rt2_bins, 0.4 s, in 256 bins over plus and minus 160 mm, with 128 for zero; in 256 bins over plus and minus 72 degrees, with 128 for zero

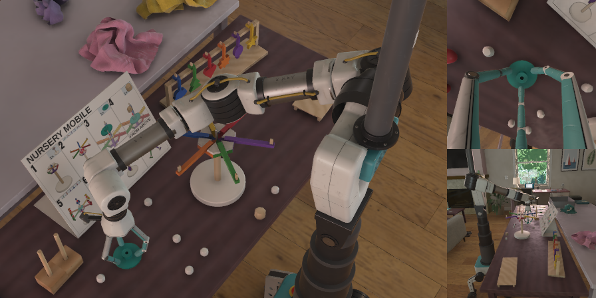R 497 244 24, 0 1 -100, -7 -100 -1, 49, tips 0 -31 199, 27 16 200, -27 15 200. Base. Camera -165 832 1574, 31 -52 -79, -86 -50 -1

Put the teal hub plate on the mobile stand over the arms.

0 128 128 127 128 128 128 188 128 130 128 125 126 128 131 127 128 128 128 128
